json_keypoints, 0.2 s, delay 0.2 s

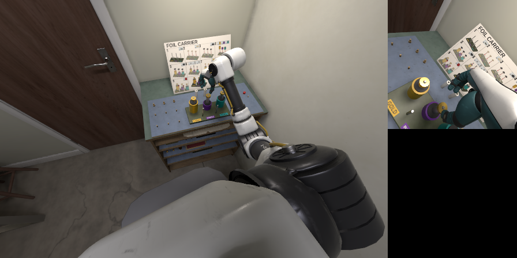R 517 -324 189, 0 0 -100, 98 21 0, 44, tips 15 17 125, 24 76 126, 7 78 126, -10 40 66, -21 39 60. Base. Camera 58 -33 672, 47 -22 -86, -42 -91 0
{"arm": {"points": [517.2, -323.8, 309.4, 485.7, -331.0, 189.5, 548.7, -317.4, 189.4], "thumb": [15.1, 17.3, 124.7], "index": [23.8, 75.6, 125.8], "middle": [6.6, 77.8, 125.5], "ring": [-9.7, 40.2, 66.3], "little": [-21.1, 38.9, 59.6]}, "base": [0.0, 0.0, 0.000]}

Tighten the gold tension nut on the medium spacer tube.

{"arm": {"points": [501.7, -410.6, 310.5, 475.5, -423.6, 190.4, 528.1, -397.3, 190.5], "thumb": [15.1, 20.3, 124.7], "index": [23.8, 73.6, 125.8], "middle": [6.6, 75.7, 125.0], "ring": [-9.7, 40.2, 66.2], "little": [-21.1, 38.9, 60.4]}, "base": [0.1, 0.0, 0.000]}
